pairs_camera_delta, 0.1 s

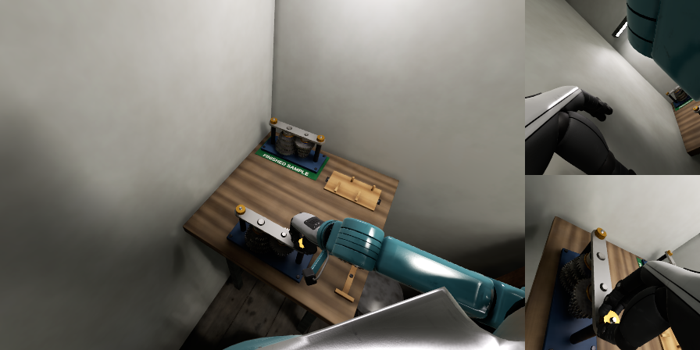R 94 171 604, -1 65 76, -43 -69 58, 12, tips 11 30 123, 23 50 123, 5 64 126. L -377 199 122, 9 13 99, -21 97 -11, 96, tips 15 12 123, 21 -106 124, 4 -106 125. Base. Head -16 50. Camera 708, 0 -65 -76

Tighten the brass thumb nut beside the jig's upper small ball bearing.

R: position x=+1 y=-3 z=-2 rotation rx=-0.1 ry=+0.3 rz=+0.0 grip=+1 thumb thumb_x=+0 thumb_y=-1 thumb_z=+0 index index_x=+0 index_y=+1 index_z=+0 middle middle_x=-1 middle_y=+1 middle_z=+0 | L: position x=+0 y=+0 z=+0 | base forward=+0 left=+0 turn_left=+0.0
